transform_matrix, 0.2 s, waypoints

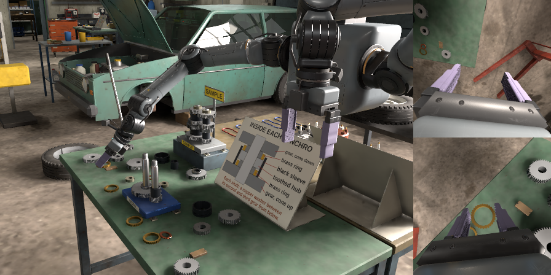R 615 -591 94, 50 -40 -77, -62 -78 0, 56. L 500 343 446, 0 0 -100, 0 100 0, 94. Base. Camera 1099 861 732, -53 -78 -34, -83 56 1
right matrix: 0.598 -0.625 0.502 0.615 -0.478 -0.781 -0.402 -0.591 0.643 0.000 -0.766 0.094; gripper: 0.056
left matrix: -1.000 0.000 0.000 0.500 0.000 1.000 -0.001 0.343 0.000 -0.001 -1.000 0.446; gripper: 0.094
base: 0.000 0.000 0.000

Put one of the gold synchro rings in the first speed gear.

right matrix: 0.662 -0.501 0.557 0.604 -0.384 -0.865 -0.323 -0.559 0.644 0.000 -0.765 0.130; gripper: 0.045
left matrix: -1.000 0.000 0.000 0.500 0.000 1.000 0.000 0.343 0.000 0.000 -1.000 0.446
